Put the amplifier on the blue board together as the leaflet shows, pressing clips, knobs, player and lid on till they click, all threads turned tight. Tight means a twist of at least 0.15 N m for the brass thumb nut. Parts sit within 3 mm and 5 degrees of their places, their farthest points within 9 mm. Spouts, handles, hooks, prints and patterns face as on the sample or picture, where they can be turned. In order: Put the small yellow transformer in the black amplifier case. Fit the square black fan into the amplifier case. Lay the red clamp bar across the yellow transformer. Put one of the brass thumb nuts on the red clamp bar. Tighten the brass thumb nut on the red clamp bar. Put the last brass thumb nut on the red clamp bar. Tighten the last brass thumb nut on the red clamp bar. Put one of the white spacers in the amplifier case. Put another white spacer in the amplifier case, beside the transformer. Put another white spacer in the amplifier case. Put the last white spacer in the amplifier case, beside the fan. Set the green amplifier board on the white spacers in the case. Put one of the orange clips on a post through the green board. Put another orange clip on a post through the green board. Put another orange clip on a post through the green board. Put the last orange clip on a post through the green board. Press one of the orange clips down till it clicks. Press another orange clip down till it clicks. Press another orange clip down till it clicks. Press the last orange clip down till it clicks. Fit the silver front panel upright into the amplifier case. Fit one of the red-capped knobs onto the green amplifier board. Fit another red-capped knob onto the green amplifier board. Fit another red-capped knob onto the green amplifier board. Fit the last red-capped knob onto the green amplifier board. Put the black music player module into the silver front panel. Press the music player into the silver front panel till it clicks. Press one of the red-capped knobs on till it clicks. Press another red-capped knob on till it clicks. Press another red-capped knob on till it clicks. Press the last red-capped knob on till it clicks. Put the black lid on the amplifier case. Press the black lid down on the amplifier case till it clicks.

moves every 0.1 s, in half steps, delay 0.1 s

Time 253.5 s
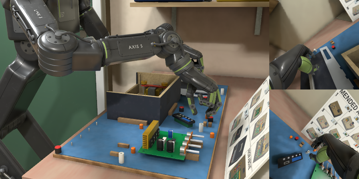C516 R546577452499600500598501481023t515528624i523566625m506566625r490540566l478539560e452526426 L561570549517598494407518532013t515473624i515433625m507457574r490460566l479461560e471555600

hold
hold
hold
R500506502
R502514502
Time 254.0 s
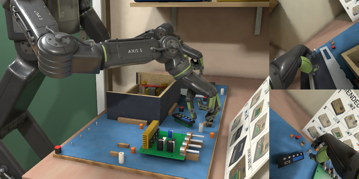C516 R546578452499600500598501481023t515528624i523566625m506566625r490540566l478539560e452526426 L561570549517598494407518532013t515473624i515433625m507457574r490460566l479461560e471555600

R500522502
R500524502
R498520502
R498510502498498498500
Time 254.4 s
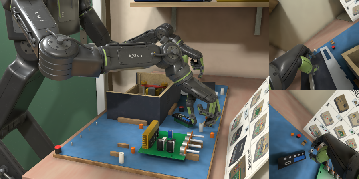C516 R547584452499600500598501481023t515528624i523566625m506566625r490540566l478539560e452528428 L561570549517598494407518532013t515473624i515433625m507457574r490460566l479461560e471555600

R498504502
R498500502500500500500
hold
Rt500506500i500495500m500495500
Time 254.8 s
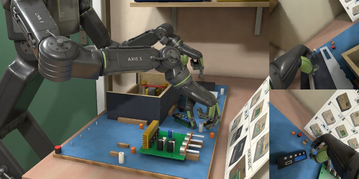C516 R546585452499600499598501482023t515528624i523566625m506566625r490540566l478539560e452529428 L561570549517598494407518532013t515473624i515433625m507457574r490460566l479461560e471555600

hold
Rt500505500i500494500m500495500
Rt500505500i500495500m500495500
Rt500504500i500494500m500495500
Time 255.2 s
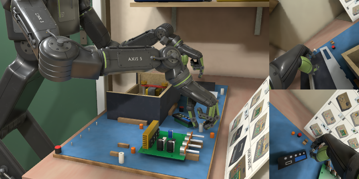C516 R546585452499600500598501482012t515534624i523560626m506561625r490540566l478539560e452529428 L561570549517598494407518532013t515473624i515433625m507457574r490460566l479461560e471555600

Rt500505500i500494500m500495500
Rt500500499m500499500
Rt501505498i500498499m500499499r500500499l501500499
Rt501510497i499497498m500497498r500500497l501500497
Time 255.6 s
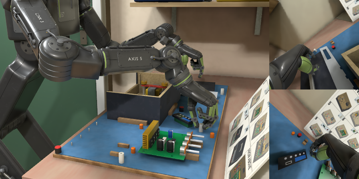C516 R546585452499600500598500482007t515535625i524555626m507558626r490540566l478539560e452529428 L561570549517598494407518532013t515473624i515433625m507457574r490460566l479461560e471555600

Rt501508498i499499499m500498499
Ri499498499m499497499r500500497l501500497
Rt500505499r500500497
Ri500496499r500500497l500500498
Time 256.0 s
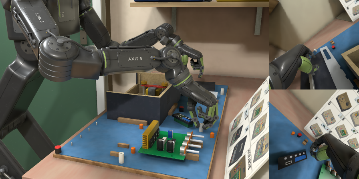C516 R546585452499600500598501482005t515537624i523556626m506558625r490540563l479539556e452529428 L561570549517598494407518532013t515473624i515433625m507457574r490460566l479461560e471555600

hold
hold
R498480502t500506498r500501498l500501499
R498462502i499498499
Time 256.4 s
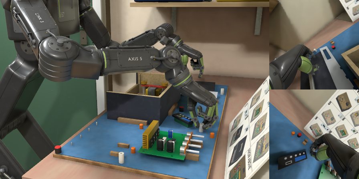C516 R546585452499600500598501482004t515537624i524555626m506557625r490540560l479539555e452528428 L561570549517598494407518532013t515473624i515433625m507457574r490460566l479461560e471555600

R497440506m500496498l500501498
R492426511t500506498i499497499r499501498
R487414522500502500500l500501499e508468485
R479414535r500501499l500501499
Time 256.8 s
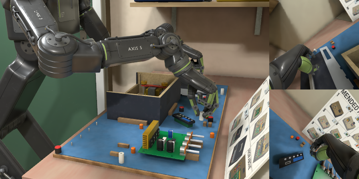C516 R546572454500600500598500482004t515537624i524555626m506557625r490541558l478540553e453523425 L561570549517598494407518532013t515473624i515433625m507457574r490460566l479461560e471555600

R470426552500502500500t500507498r500501499
R462444567500504500500i499496498
R457462579500504500500r500501499l500501499
R452478584500504500500
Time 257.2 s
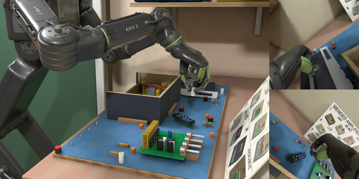C516 R539557465500600500598500479004t515537624i524555625m506557625r490542557l478541552e455522425 L561570549517598494407518532013t515473624i515433625m507457574r490460566l479461560e471555600

R449490588500504500500
R451496586500504500500
R451502586500504500500
R451510586500504500500
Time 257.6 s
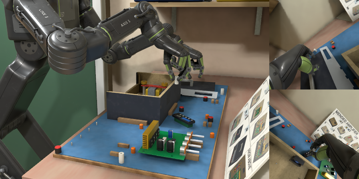C516 R529556484501600500597499476004t515537624i524555625m506557625r490543556l478542551e459527432 L561570549517598494407518532013t515473624i515433625m507457574r490460566l479461560e471555600

R452522584500504500500t499508497i499497499e524526546
R457532577500504500500
R465546562500504500500
R473554545
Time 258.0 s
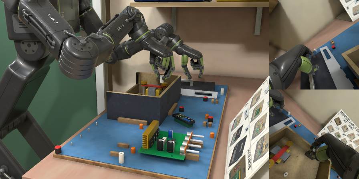C516 R519561501501600500596498473004t515538624i523555625m506557625r490543556l478542551e462533442 L561570549517598494407518532013t515473624i515433625m507457574r490460566l479461560e471555600

R484552524
R493542507
R498524502
R498508500
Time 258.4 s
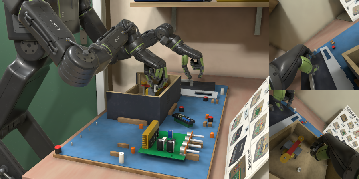C516 R517572505501600499596499472004t515538624i523555625m506557625r490543556l478542551e460538444 L561570549517598494407518532013t515473624i515433625m507457574r490460566l479461560e471555600

hold
hold
hold
R500500500
R500506500500500502500
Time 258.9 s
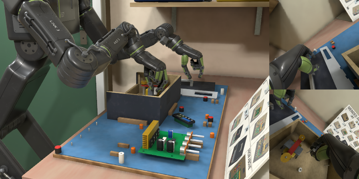C516 R517573505501600499596499472004t515538624i523555625m506557625r490543556l478542551e460538444 L561570549517598494407518532013t515473624i515433625m507457574r490460566l479461560e471555600

R498510502
R498510502
R498508500
hold
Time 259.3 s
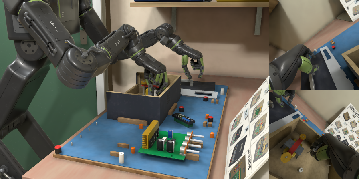C516 R517575505500600499596500473004t515538624i523555625m506557625r490543556l478542551e459539444 L561570549517598494407518532013t515473624i515433625m507457574r490460566l479461560e471555600

Rt499507498
hold
hold
R498502502 L502486500498498500500
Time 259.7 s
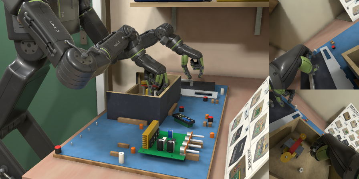C516 R517575505500600499596500472004t514537624i523555625m506557625r490543556l478542551e459539444 L561570549517598494407518532013t515473624i515433625m507457574r490460566l479461560e471555600

R498506502 L506476499496494501500
R498512500 L519482495490488503500e521486493
R498518500t499504499i500498500m501497499 L529496494485482506500e525482497
R498524500r500500501l501499501 L537504495483476508500e527482496
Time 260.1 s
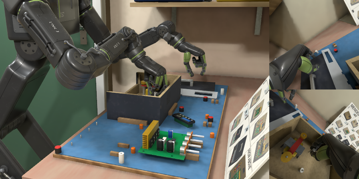C516 R517578505500600499596500473004t514537624i524555625m506557625r490543556l478542551e458539445 L565567548515598488404518523013t515473624i515433625m507457574r490460566l479461560e475552599

R498524502m500497499 L539506493481474507500e527482492
R498518502i499498499l501499501 L540508491479472507500e527482492
R498510502t500504499m500497499 L540506491479472507500e526480489
Rt500501500i500499500m500499500 L539506493479472507500e526478488
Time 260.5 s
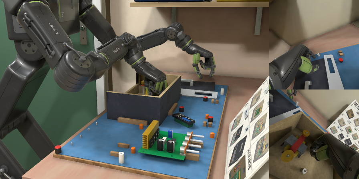C516 R517583505500600499596500472005t514537624i523555625m506558625r490543557l479541552e457541445 L575569546513596476401513500013t515473624i515433625m507457574r490460566l479461560e481548597

Rt500499500i500501500m500501500l500501500 L541506494479472507500e526476488
Rt500497500i500503500m500503500 L541508494479472507500e526476486
Rt500495500i500506500m500505500 L539508493479474505500e527476484
R498498500i500508500m500505500r500498503l500498502 L535510493481474505500e521480477
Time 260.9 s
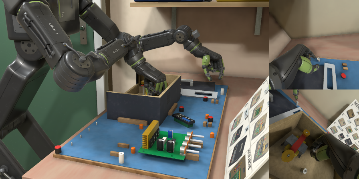C516 R517583505500600499596500473011t514533624i523558625m506561626r490543557l478542552e457541445 L584571544514592463403506479013t515473624i515433625m507457574r490460566l479461560e486543594

Rt501498500i500505500m500502500r500498504l500499503 L531512494483476506500
Ri500502500r500499502l500499502 L521518497489484505500
R500494500i500499500m500499500r500500502l501498503 L510522497494492501500
R498480500i500499500r500500502l501498503 L502516500
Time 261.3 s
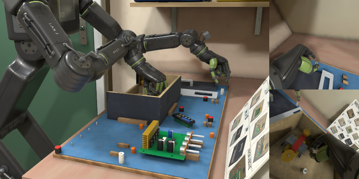C516 R517583505500600499596500472017t515532624i524563625m506563626r490541561l478540555e457541445 L589575543516589457406500466013t515473624i515433625m507457574r490460566l479461560e489541590

R498460498l501499503e515484496
R497438490498502500500r500500502e520476491
R495426479r500500502e518472486
R489424460495504503500r500500502l500500501e510468475
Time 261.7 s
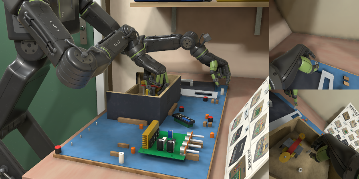C516 R516571503500600499596499472016t515531624i524562625m506563626r490541564l479539558e460537443 L589576543516589457406501466013t515473624i515433625m507457574r490460566l479461560e488541589

R484428439493506505500r500500502e501466464
R481444423491508505500e488466454
R478462412491510507500l500501501e475470446
R475476408491510507500e465470445
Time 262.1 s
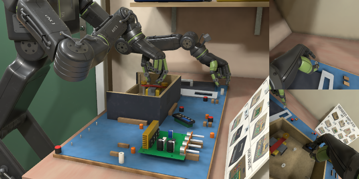C516 R513559487496600493594501466016t515531624i524562625m506563626r490541566l479539559e458530433 L589576543516589457406501466013t515473624i515433625m507457574r490460566l479461560e488541589

R473482405489512507500
R471488405487512506500
R471492407487512506500
R471494407489512509500
